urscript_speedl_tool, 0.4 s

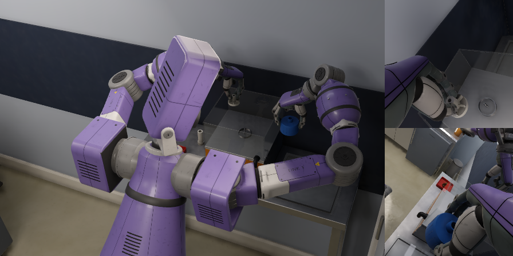R 238 1071 1239, 0 100 0, -91 0 41, 52, tips 15 12 124, 24 79 126, 6 79 125, -10 43 56. L 67 1086 1424, 0 100 0, -86 0 -51, 8, tips 14 -35 124, 23 -58 125, 6 -58 125, -10 -43 56. Base. Camera 1380, -5 65 76, 100 7 0

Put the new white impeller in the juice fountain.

speedl(in_tool([0.000, 0.000, 0.000, 0.00, 0.00, 0.00]), a=5) # right
rq_move(156) # right
set_thumb([0.000, 0.000, 0.000]) # right
set_index([0.000, 0.000, 0.000]) # right
set_middle([0.000, 0.000, 0.000]) # right
set_ring([0.000, 0.000, 0.000]) # right
speedl(in_tool([0.077, -0.043, 0.180, -0.01, 0.02, 0.03]), a=5) # left
rq_move(255) # left
set_thumb([0.000, 0.010, 0.003]) # left
set_index([0.003, -0.007, 0.003]) # left
set_middle([0.001, -0.004, 0.004]) # left
set_ring([0.000, 0.000, 0.000]) # left
set_base([0.000, 0.000, 0.000])
